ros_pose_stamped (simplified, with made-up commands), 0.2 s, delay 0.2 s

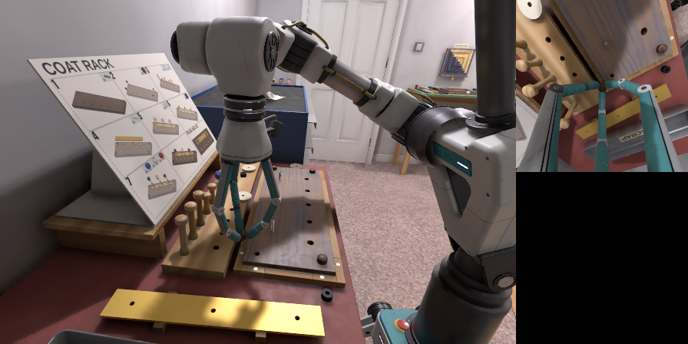R 574 117 65, 1 0 -100, -37 93 0, 13, tips 0 -12 199, 11 6 199, -11 6 200. Base. Camera 551 505 362, 0 -91 -42, -100 -1 3
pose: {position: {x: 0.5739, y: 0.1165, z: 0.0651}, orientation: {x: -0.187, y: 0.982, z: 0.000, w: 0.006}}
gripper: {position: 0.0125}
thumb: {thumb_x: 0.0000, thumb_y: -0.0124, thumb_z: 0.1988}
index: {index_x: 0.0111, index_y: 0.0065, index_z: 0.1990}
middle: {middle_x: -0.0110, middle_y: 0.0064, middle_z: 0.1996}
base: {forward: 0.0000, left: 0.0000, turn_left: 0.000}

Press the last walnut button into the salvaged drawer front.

pose: {position: {x: 0.5456, y: 0.1217, z: 0.0640}, orientation: {x: -0.275, y: 0.961, z: 0.001, w: 0.001}}
gripper: {position: 0.0003}
thumb: {thumb_x: 0.0000, thumb_y: -0.0033, thumb_z: 0.1958}
index: {index_x: -0.0019, index_y: -0.0005, index_z: 0.1942}
middle: {middle_x: 0.0023, middle_y: -0.0015, middle_z: 0.1942}
base: {forward: 0.0001, left: 0.0000, turn_left: 0.000}
